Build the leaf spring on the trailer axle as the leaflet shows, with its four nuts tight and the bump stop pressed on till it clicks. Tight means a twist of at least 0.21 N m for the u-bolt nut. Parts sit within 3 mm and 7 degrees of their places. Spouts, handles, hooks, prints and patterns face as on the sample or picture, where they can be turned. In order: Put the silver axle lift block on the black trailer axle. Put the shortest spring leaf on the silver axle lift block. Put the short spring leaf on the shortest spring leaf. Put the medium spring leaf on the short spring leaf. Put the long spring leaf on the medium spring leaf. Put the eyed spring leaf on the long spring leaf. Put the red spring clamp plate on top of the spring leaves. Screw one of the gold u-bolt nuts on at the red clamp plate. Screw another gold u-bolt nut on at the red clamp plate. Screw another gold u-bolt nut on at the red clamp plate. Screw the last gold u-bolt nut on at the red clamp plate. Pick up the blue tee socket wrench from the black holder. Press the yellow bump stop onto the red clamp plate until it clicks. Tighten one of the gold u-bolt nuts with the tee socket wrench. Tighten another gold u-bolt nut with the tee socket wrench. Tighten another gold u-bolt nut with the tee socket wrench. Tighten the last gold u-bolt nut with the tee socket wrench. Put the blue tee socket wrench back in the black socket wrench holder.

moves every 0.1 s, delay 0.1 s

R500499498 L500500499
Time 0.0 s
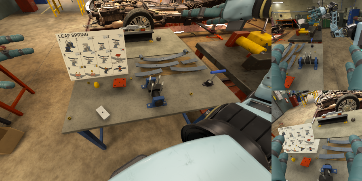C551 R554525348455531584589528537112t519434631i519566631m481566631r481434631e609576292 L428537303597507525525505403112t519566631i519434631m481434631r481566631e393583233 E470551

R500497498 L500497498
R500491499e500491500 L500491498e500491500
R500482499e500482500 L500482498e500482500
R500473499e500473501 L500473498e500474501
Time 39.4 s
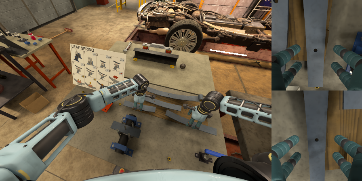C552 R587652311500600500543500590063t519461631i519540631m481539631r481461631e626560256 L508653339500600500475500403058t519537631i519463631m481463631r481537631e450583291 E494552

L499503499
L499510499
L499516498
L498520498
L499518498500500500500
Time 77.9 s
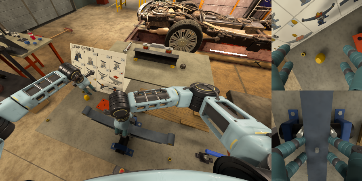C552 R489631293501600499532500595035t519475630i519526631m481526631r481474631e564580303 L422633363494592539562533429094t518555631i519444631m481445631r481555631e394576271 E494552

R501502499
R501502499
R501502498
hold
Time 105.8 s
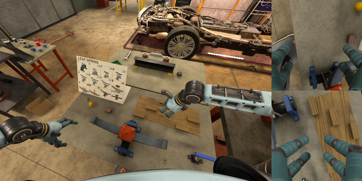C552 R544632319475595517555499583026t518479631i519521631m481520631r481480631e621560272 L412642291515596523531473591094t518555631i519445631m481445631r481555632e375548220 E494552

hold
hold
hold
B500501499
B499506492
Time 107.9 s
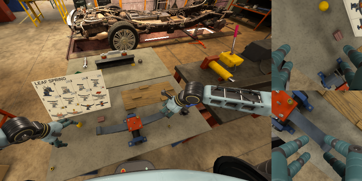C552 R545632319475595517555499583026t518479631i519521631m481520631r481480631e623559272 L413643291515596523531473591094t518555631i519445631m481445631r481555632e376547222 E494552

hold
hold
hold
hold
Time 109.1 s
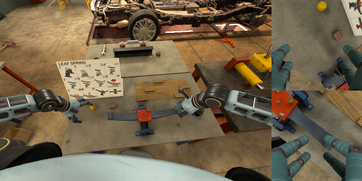C556 R564631307480595523574499568026t518479631i519521631m481520631r481480631e627558243 L429641311520596519552473581094t518555631i519445631m481445631r481555632e376545253 E508556

hold
hold
hold
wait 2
L494503495501505502500t500489500i500510500m500510500r500491499
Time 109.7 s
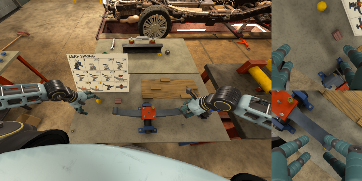C557 R568631304481595524578499563026t518479631i519521631m481520631r481480631e628558236 L434641316521596518557473578094t518555631i519445631m481445631r481555632e377545261 E512557

L486508490502512505500t500487500i500512500m500511500r500490499
L475515483505524509500t500488500i500511500m500511500r500490500
L466520478508534512500t500488500i500511500m500511500r500488500
L462522475511541514500t500488500i500511500m500511500r500488500
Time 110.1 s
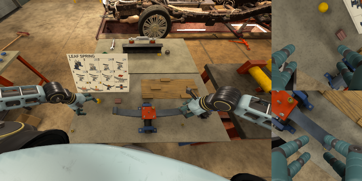C557 R568631303481595524578499563026t518479631i519521631m481520631r481480631e628558236 L430643313519597518567474570072t518543631i519455631m481454631r481546631e377543259 E512557

L461522474513544516500t500488500i500511500m500511500r500489500
L464521475512545517500t500488500i500512500m500511500r500488500
L466521476510545519500t500489500i500512500m500512500r500488500
L467521477507545520500t500495500i500512500m500512500r500488500
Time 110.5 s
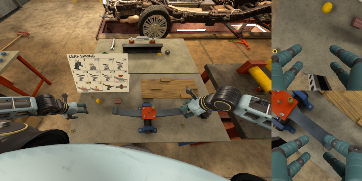C557 R568631304481595524578499563026t518479631i519521631m481520631r481480631e628558236 L417651306512596524595482525046t518529631i519467631m481466632r481533631e378539257 E512557

L468521478505545521500t500496500i500506500m500506500r500494500
L469521479503543522500t500499500
L471521480500542522500t500492498i500510497m500510497r500491497e498511499
L472522481495541522500t500497500i500505499m500506499r500495499e498515501
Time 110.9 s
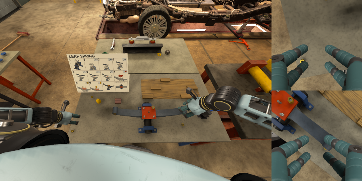C557 R568631304481595524578499563026t518479631i519521631m481520631r481480631e628558236 L405658299502596527596505473029t518522631i519477631m481476632r481524631e378539257 E512557

L472523482489540522500t500501500i500501500m500502500r500499500e499518507
L473525483481539521500m500498501e500520515
L474527485475537519500
L477532486472536516500
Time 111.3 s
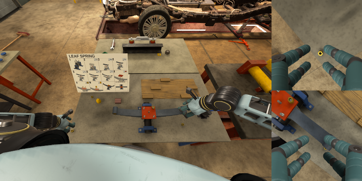C557 R568631304481595524578499563026t518479631i519521631m481520631r481480631e628558236 L395666293489598519569522431024t518520631i519480631m481480631r481520631e377544259 E512557

L480537487471534512500
L486534489478526508500
L493528493487516505500
L497517496494508502500
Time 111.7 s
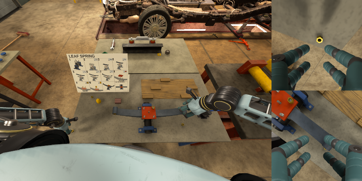C557 R568631304481595524578499563026t518479631i519521631m481520631r481480631e628558236 L388678288476597496534504406026t518521631i519480631m481479631r481521631e378556265 E512557

hold
hold
hold
hold
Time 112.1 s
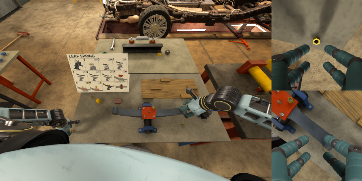C557 R568631304481595524578499563026t518479631i519521631m481520631r481480631e628558236 L387682287474596492528500404026t518521631i519480631m481479631r481521631e379560266 E512557

L498507499
L496513498
L495519498
L496520498
L497516498
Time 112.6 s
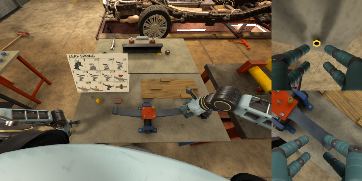C557 R568631304481595524578499563026t518479631i519521631m481520631r481480631e628558236 L386686287474596492528500404026t518521631i519480631m481479631r481521631e380563267 E512557

L498511498501501501500
L500506499
hold
L500500499500500500500
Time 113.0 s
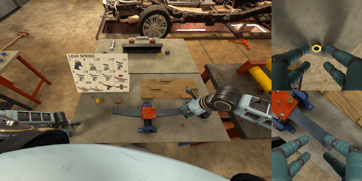C557 R568631304481595524578499563026t518479631i519521631m481520631r481480631e628558236 L385690287473596493527500404026t518521631i519480631m481479631r481521631e381567268 E512557

hold
hold
hold
Lt500496500i500505500m500505500r500496500
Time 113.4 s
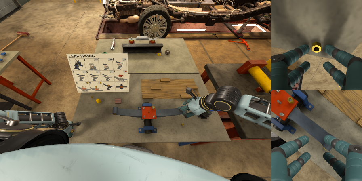C557 R568631304481595524578499563026t518479631i519521631m481520631r481480631e628558236 L385691287473596493527500404026t518521631i519480631m481479631r481521631e381567268 E512557

hold
Lt500496500i500505500m500505500r500495500
Lt500496500i500505500m500505500r500495500
Lt500496500i500504500m500504500r500496500
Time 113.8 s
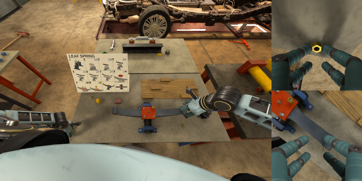C557 R568631304481595524578499563026t518479631i519521631m481520631r481480631e628558236 L385691287473596493527500404017t518517631i519484631m481484631r481517631e381567268 E512557

Lt500496500r500496500
Lt500499499i500504498m500503498r500497499
Lt500496498i500509496m500508496r500493497
Lt500493497i500514494m500512495r500489495
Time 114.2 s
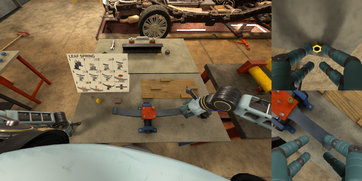C557 R568631304481595524578499563026t518479631i519521631m481520631r481480631e628558236 L385691287473596493527500404013t518515631i519486631m481488630r481512630e381567268 E512557

Li500512495r500491496
Lt500492497
L501500500e500503497
Li500512496e499504492
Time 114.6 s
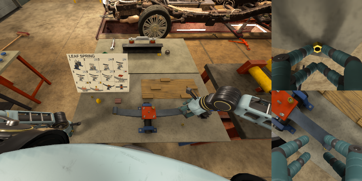C557 R568631304481595524578499563026t518479631i519521631m481520631r481480631e628558236 L385691287473596493527500404011t518515630i519487630m481495628r481507628e381567268 E512557

hold
Le498504487
Le498505485
Le498506483
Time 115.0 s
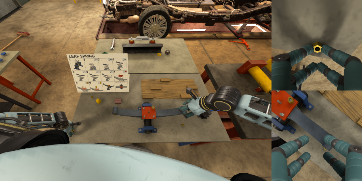C557 R568631304481595524578499563026t518479631i519521631m481520631r481480631e628558236 L385691287473596493527500404011t518515630i519487631m481495628r481507628e381568265 E512557

Le499507483
Le500510482
Le500511477
L500500499e502515472
